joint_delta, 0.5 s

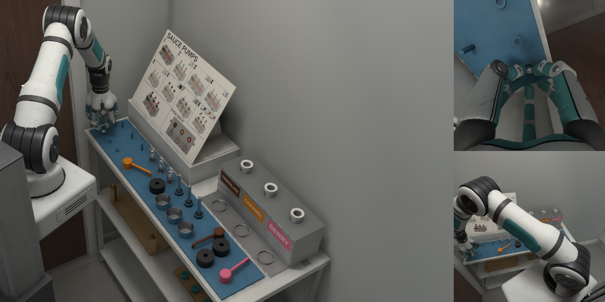R joints -30 58 83 0 39 -55, 586 304 54, 0 0 -100, 9 100 0, 27, tips 0 -21 147, 21 -7 147, 13 18 147, -12 17 147, -20 -6 146. Torso joints 735. Base. Camera -564 -906 1330, 66 39 -64, 57 -82 9

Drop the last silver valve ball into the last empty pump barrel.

R501538481500481499490t500505500i494502500m497496500r503496500l504501500 B500500500
